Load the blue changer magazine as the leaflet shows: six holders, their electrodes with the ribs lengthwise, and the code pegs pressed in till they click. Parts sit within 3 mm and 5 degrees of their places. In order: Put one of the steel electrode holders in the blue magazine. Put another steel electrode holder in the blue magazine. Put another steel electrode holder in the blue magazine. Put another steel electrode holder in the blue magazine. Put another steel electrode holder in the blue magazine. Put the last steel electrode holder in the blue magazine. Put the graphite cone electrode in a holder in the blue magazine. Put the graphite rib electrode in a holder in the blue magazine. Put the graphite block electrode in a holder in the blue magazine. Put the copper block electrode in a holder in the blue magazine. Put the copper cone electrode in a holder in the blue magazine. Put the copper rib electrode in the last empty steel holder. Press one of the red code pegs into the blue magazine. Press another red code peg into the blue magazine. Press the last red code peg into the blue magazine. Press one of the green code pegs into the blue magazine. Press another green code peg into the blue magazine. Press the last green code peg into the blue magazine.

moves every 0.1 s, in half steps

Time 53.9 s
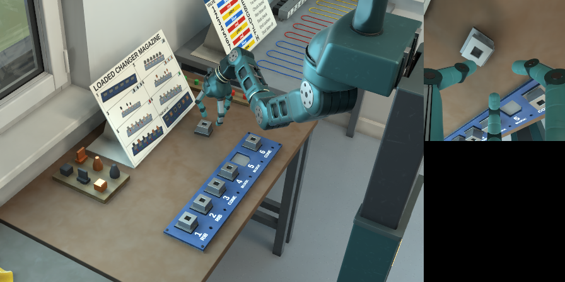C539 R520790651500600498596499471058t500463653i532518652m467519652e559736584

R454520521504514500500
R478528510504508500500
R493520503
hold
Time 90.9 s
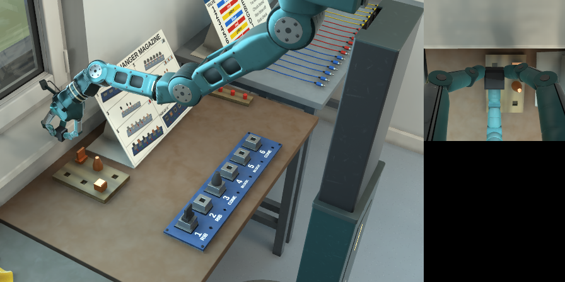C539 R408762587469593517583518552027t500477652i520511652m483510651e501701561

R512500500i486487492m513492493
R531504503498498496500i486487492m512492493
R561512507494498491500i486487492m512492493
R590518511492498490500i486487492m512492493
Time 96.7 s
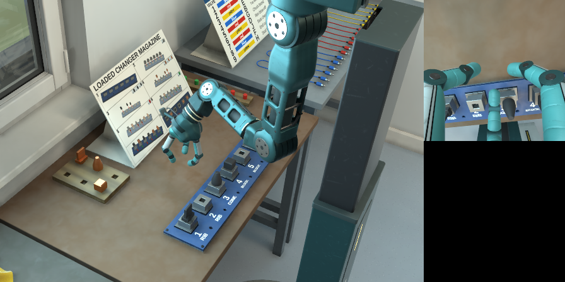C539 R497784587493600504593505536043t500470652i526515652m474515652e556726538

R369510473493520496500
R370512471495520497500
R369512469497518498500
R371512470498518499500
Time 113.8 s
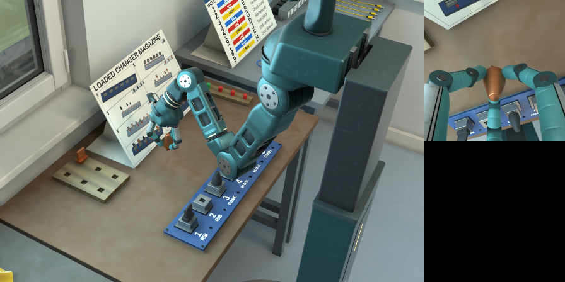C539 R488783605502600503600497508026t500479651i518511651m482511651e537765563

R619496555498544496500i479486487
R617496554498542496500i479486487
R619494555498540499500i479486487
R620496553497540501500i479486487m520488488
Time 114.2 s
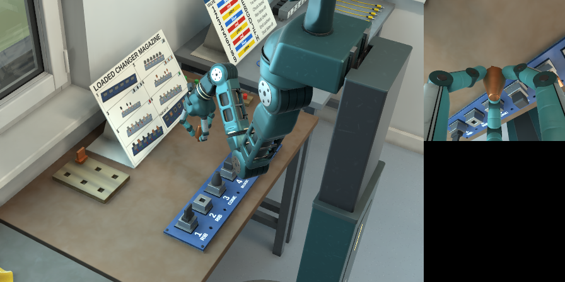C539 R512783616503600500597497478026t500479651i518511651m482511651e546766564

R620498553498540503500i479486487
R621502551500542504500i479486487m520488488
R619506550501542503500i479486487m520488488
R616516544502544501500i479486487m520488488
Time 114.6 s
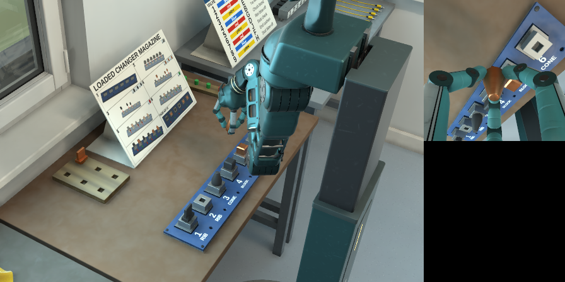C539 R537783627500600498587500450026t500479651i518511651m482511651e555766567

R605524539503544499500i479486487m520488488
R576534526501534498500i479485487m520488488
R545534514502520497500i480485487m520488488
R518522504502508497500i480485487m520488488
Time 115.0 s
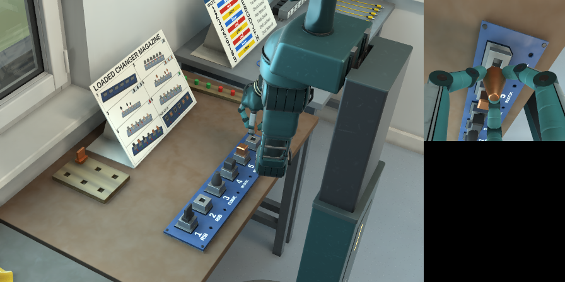C539 R554789633499600499572500431026t500479651i518511651m482511651e560766565

R506508501i480485487m520488488
Ri480485487m520488488
Ri480485487m520488488
Ri480485487m520487488
R499506502i480485487m520487488
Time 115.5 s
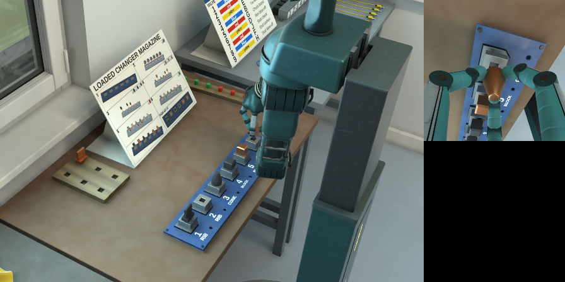C539 R555791633500600500572500430026t500479651i518511651m482511651e560767564

R500516500i480485487m520487488
R498520499i480485487m520487488
R498516499i480485487m520487488
R500508500i480485487m520487488
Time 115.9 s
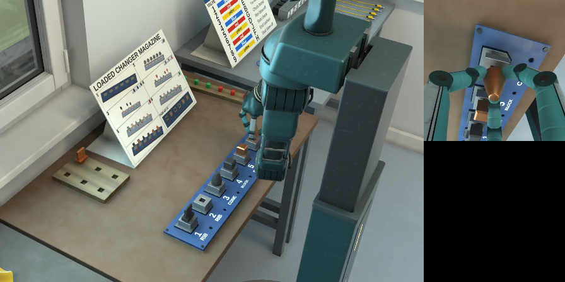C539 R554794633500600500572500430026t500479651i518511651m482511651e560767563

Ri480485487m520487488
Ri480485487m520487488
R500498500500502500500i480484487m520487488
Ri480484487m520487488
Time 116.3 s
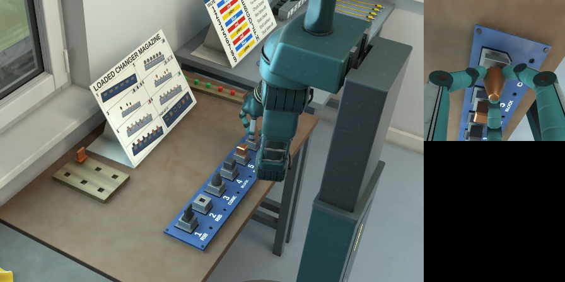C539 R554795633500600500571500430026t500479651i518511651m482511651e560767562

Ri480484487m520487488
R500500500i480484487m520487488
R500510500i480484487m520487488
R500520500i480484487m520487488
R500516500i480484487m520487488
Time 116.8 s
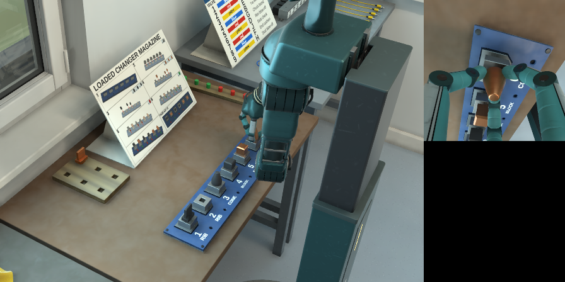C539 R554796633500600500571500430026t500479651i518511651m482511651e560767562

Ri480484487m520487488
R500502500i481484488m520487488
Ri481484488m520487488
R500504500t500513495i485488492m515490492
Rt500504499i495496498m505496498
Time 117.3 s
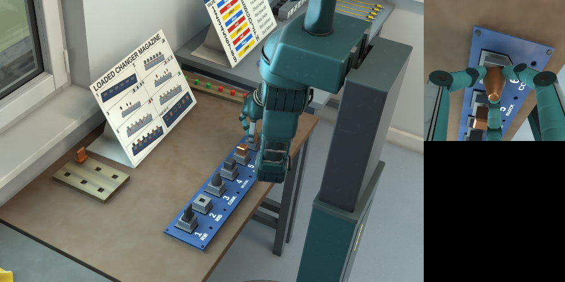C539 R554797633500600500571500430026t500478652i518511651m482511651e560768561

Rt500499500i501500500m499500500
hold
R500500500t500499499i501501500m499501500
R500484500t500498499i502501500m498501500
R500466500i502501500m498501500
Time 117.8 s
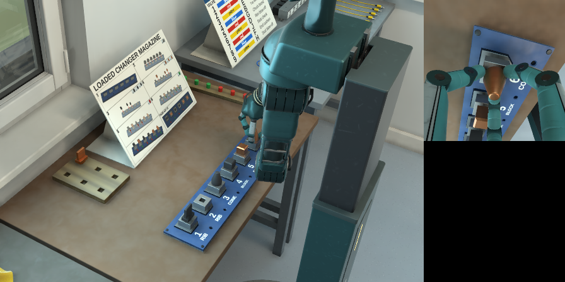C539 R554796633500600500571500430031t500476651i521512651m479512651e560767562

R498452499
R492446498500496500500t500499501i502501501
R468442492504488498500t500498501i502501501m498501501
R441440482507480497500t500498501i502501501m498501501
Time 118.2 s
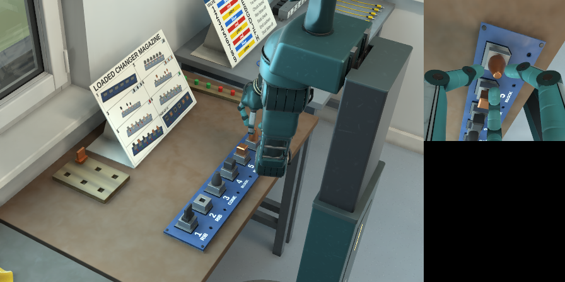C539 R552786632501600501574500432035t500474652i523513652m478513651e560766566

R413446470509472494500t500498501m498501501
R397456462507466493500i501501500
R389472460504466493500
R387484458502468497500
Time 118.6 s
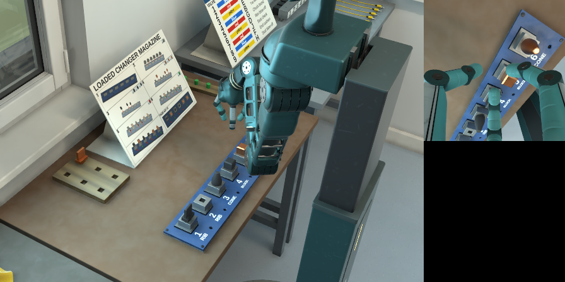C539 R532776625505600507587499450038t500472653i524514652m476514652e552766567

R385494457500470500500
R385502457498472499500
R385506457498472499500
R384508456500472500500
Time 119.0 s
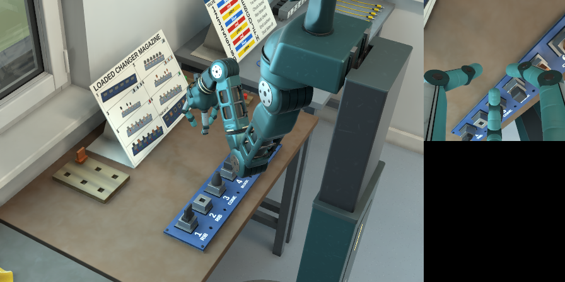C539 R508776616505600508595498469039t500472653i524514652m476514652e543765565

R384508456502472501500
R385506457503470499500
R386504456504468500500
R386502456506470501500
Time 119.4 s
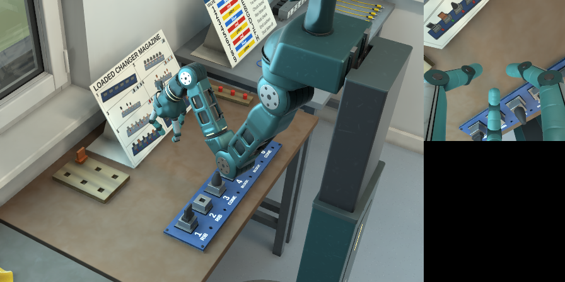C539 R484777607504599511599497490039t500472653i524514652m476514652e533764563

R386502456509472501500
R385502455507472500500
R385504455508474498500
R385506457509476496500
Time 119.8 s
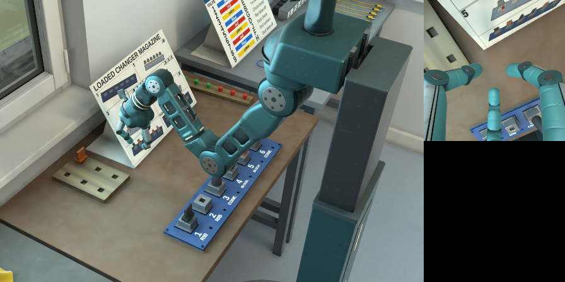C539 R461778598503598518599495510039t500472653i524514652m476514652e521760560

R384508464512474496500
R382508474511470497500
R382512493507466500500
R386516514502464504500
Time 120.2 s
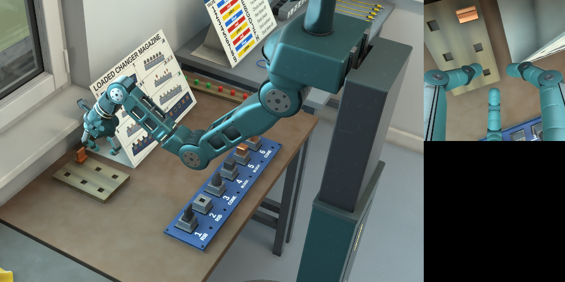C539 R439780592502597525596491527039t500472653i524514652m476514652e506751559

R397522537498466511500
R415526551495470516500
R446530546494480513500
R473530533496488510500
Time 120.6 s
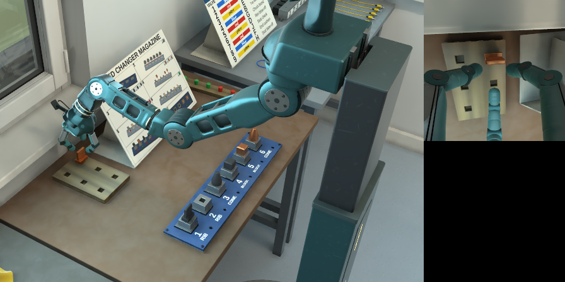C539 R418785600491597522587497549039t500472653i524514652m476514652e497739566

R491522518
hold
hold
hold
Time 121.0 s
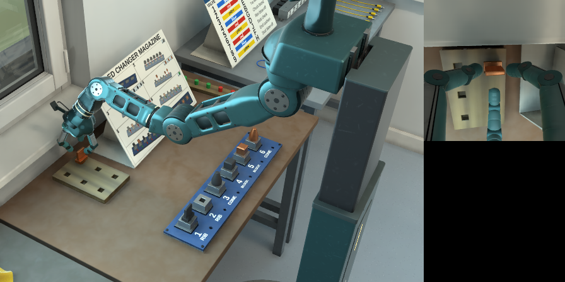C539 R417788602488597521586499550039t500472653i524514652m476514652e497738568

R499518506499500502500t500503500i498499500m502499500
R495534509t500505500i496498500m504498500
R495542509t500501500i499500500m501500500
R496538507t500506498i493496498m507496498
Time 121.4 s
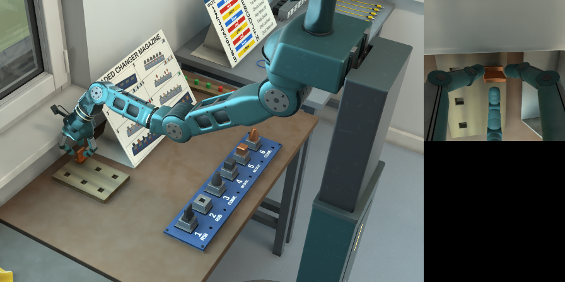C539 R416794603488597521586500551033t500476653i522513652m479512652e496737569

R500524504t500501500i499499500m501499500
Rt500504499i496498499m504497499
Rt500508497i491495496m509495496
Rt500499501i501501501m499501501
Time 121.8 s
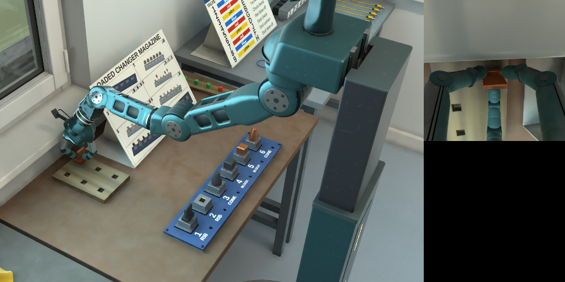C539 R416797604487597521586500550022t500481651i517510651m484509651e496736569

Rt500499502i502501502m499501502
Rt500503502i499499503m501499503
Rt500510500i492495501m508495501
Rt500505498i494497498m506497498
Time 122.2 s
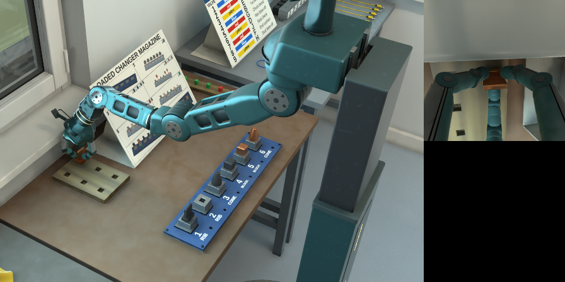C539 R416797604487597521586500550016t500485653i515509653m486508653e496737569

Rt500501500i498499500m501499500
Ri496498500m500500499
Rt500506498i492495497m510494496
Rt500513494i484491490m518490490
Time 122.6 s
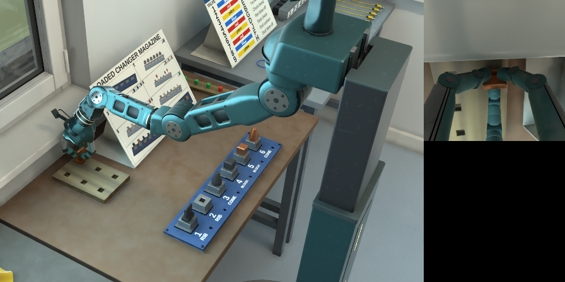C539 R416797604487597521586500550010t500487652i510506653m487508653e496737569

Rt500517491i480488485m523487485
hold
Rt500511494i484491489
Ri486492490
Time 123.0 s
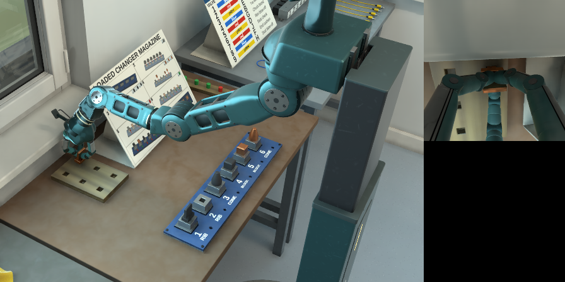C539 R416797603488597521586500551003t500493650i506504649m487507653e496737569

R499492502
R500472500m523487485
R500454500
R503452495498500499500
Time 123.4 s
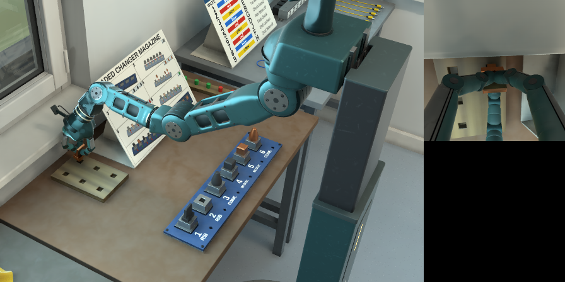C539 R416792604487597521586500551003t500493650i506504649m487507653e496737569

R506458487495498497500t500510494i485491489
R517462466491498492500
R529464442488498488500
R538462420487498487500
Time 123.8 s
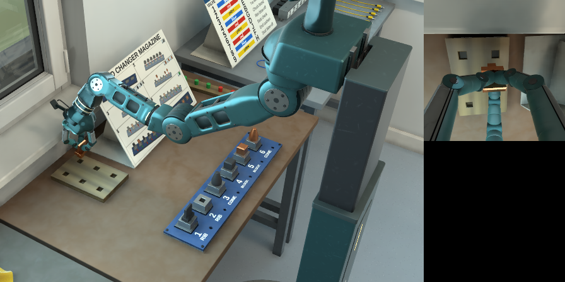C539 R419784597492598515586499552002t500493649i506503649m487507653e497738567

R538454408489496491500
R534446403
R528442402499498502500
R526442401502498501500
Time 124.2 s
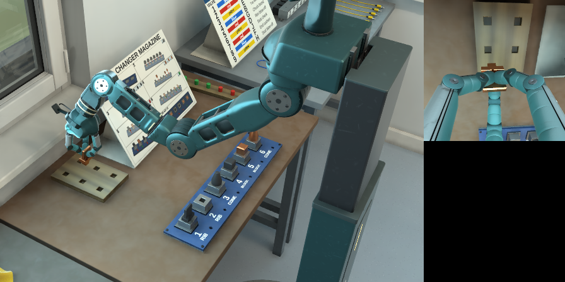C539 R426773578494599511585499553002t500493649i506503649m487507653e500745559

R528446402504498500500
R528448405509498501500
R527450411511500505500
R520462430510500504500
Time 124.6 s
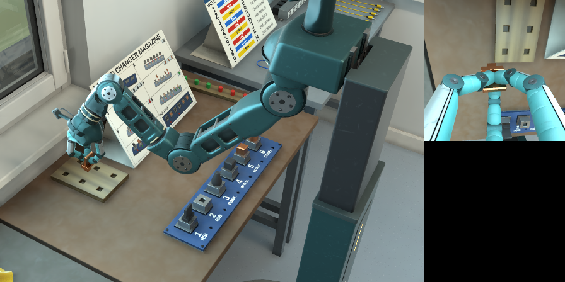C539 R431764561492598516584498554002t500493649i506503649m487507653e500749548

R513474452508500502500
R506486478
hold
R500498500
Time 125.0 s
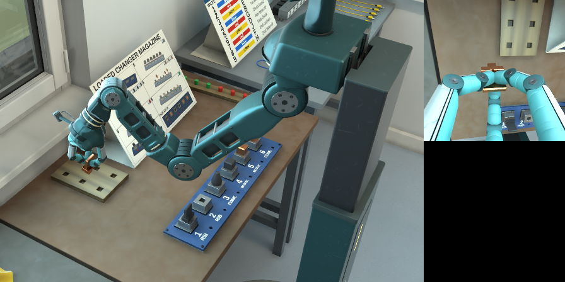C539 R434759553490597520584497554002t500493649i506503649m487507653e500749544

hold
hold
B500500506
B500500515
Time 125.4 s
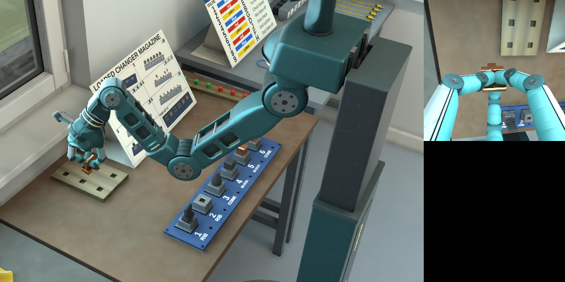C539 R433759551490597520584497555002t500493649i506503649m487507653e500749544

B500500528
R499500497 B500500539
B500500550
R500498496500498500500 B500500558
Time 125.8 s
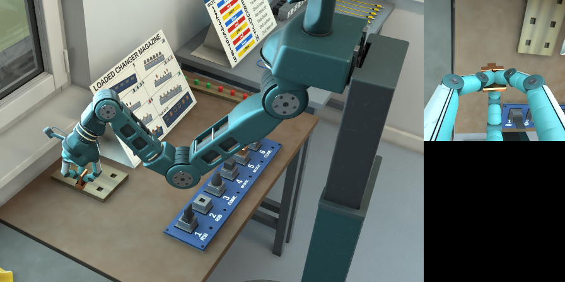C539 R431759534488597519576497564002t500493649i506503649m487507653e499749536

B500500566
B500500572
B500500578
B500500581
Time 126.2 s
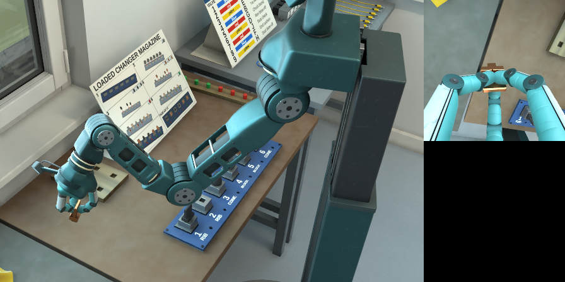C539 R433759504484597516561497580002t500493649i506503649m487507653e498749521

R501500498 B500500584
B500500583
B500500581
B500500578
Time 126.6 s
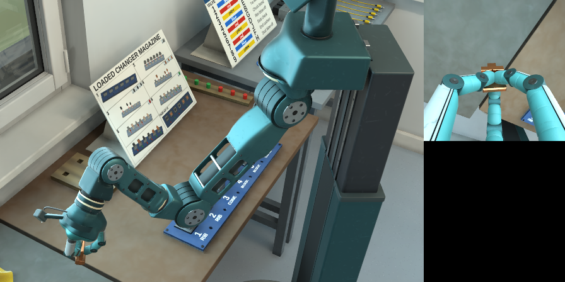C539 R443759471481597511540497592002t500493649i506503649m487507653e502749503

B500500574
B500500567
B500500559
R499498502 B500500549
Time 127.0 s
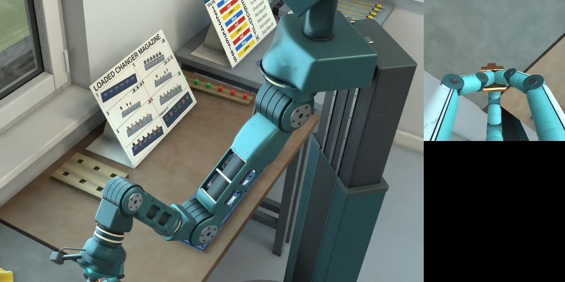C539 R456759447479597508522497597002t500493649i506503649m487507653e508749489

B500500540
R498498503 B500500529
B500500517
R498498503 B499500506
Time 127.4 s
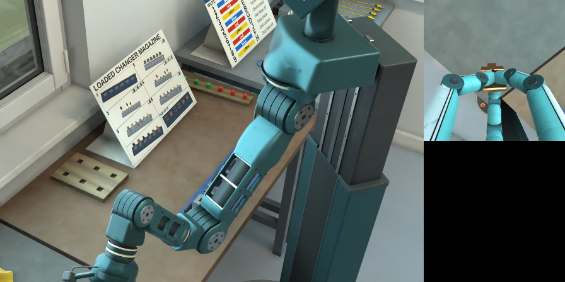C539 R462759439478597506515497599002t500493649i506503649m487507653e512749483

B493500501
R501498503 B484500499
B473500499
B463500499
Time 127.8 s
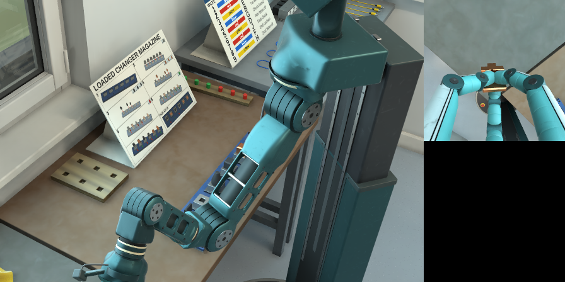C539 R468760442479598506515497599002t500493649i506503649m487507653e517749485

B453500500
B445500500
B439500500
B434500500
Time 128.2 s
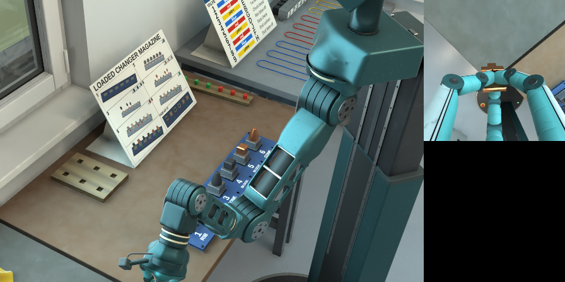C539 R490759449479598506515497599002t500493649i506503649m487507653e538749493

B431500500
B429500500
B429500500
B430500500
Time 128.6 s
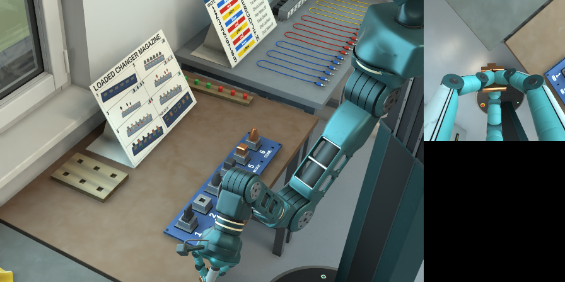C539 R515759458478597506515497599002t500493649i506503649m487507653e565749502

R500498500 B433500500
B438500499
B445500499
B452500500
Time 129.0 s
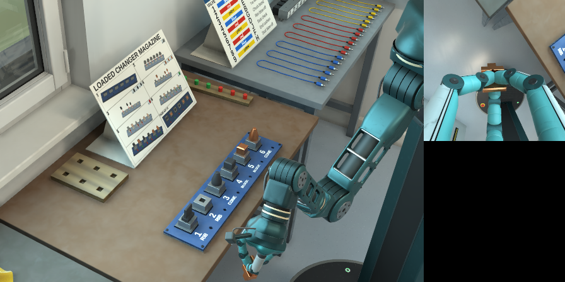C539 R542759468478597506515497599002t500493649i506503649m487507653e590749511

B460500500
B470500500
B481500500
hold
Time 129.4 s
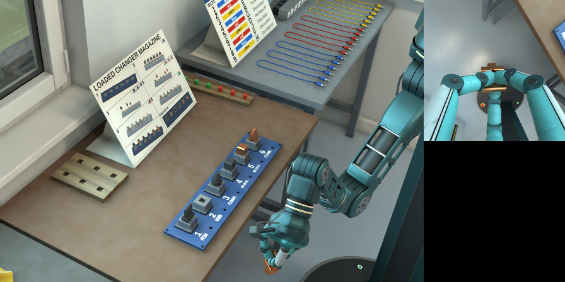C539 R553759471478597506515497599002t500493649i506503649m487507653e602749515

B499500495
B503500486
B505500474
R501498503500502500500 B507500464
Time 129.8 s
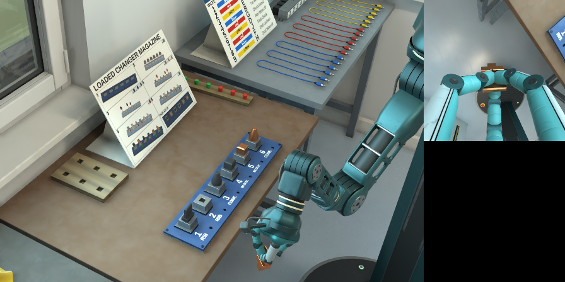C539 R547759476479597507520497598002t500493649i506503649m487507653e600749517

B508500454
B510500444
R499500502 B512499436
B513499429
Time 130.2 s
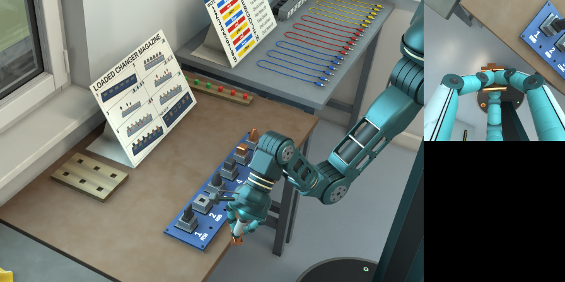C539 R531759496480597511537497593002t500493649i506503649m487507653e591749526

R498498503 B514499424
B515499420
B515499418
B515499417
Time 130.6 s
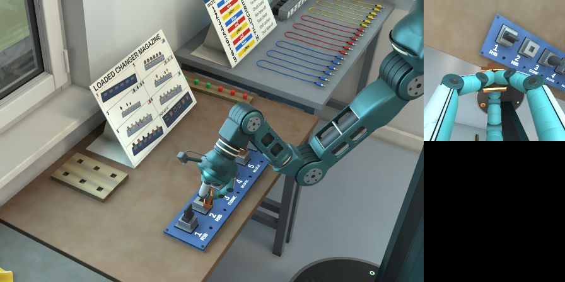C539 R514759527483597515557497582002t500493649i506503649m487507653e580749543

B515499417
B515499418
B514499422
B514499427
